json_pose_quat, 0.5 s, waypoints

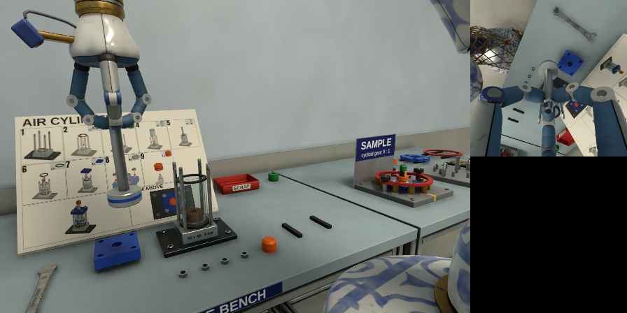R 445 289 1097, 0 0 -100, 100 -9 0, 10, tips 0 -14 132, 12 7 132, -10 6 132. Base. Camera 25 334 1126, 85 -49 -20, -51 -86 -4
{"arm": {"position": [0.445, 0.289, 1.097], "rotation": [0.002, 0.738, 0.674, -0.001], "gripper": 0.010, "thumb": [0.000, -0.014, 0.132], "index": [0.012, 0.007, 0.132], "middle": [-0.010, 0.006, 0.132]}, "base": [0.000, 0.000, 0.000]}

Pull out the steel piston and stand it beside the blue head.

{"arm": {"position": [0.432, 0.315, 0.992], "rotation": [-0.001, 0.738, 0.675, 0.001], "gripper": 0.000, "thumb": [0.000, -0.005, 0.125], "index": [0.000, 0.000, 0.123], "middle": [0.002, -0.001, 0.123]}}
